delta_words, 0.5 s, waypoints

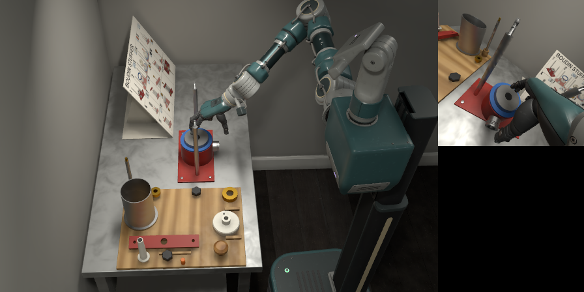R -34 1294 1224, -9 99 -6, -99 -10 -3, 96, tips 16 -12 123, 24 106 124, 6 105 126, -10 41 66, -21 39 59. Base. Camera 1428, 0 75 67, 100 0 0

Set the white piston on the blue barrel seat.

R left 15 up 40 near 17 tipnear 2 cw 2 tipright 1 close 22t500518502i500487501m500489500r500500500l500500500
